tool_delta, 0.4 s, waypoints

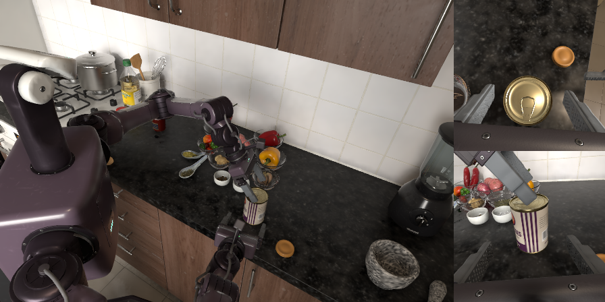R 99 699 566, 34 29 90, 94 0 -35, 97. L 138 651 668, 55 81 -20, -34 0 -94, 92. Camera 792, 4 61 79, 100 -6 0

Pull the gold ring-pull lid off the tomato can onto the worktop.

R497501578500506500497 L497501492499458503439
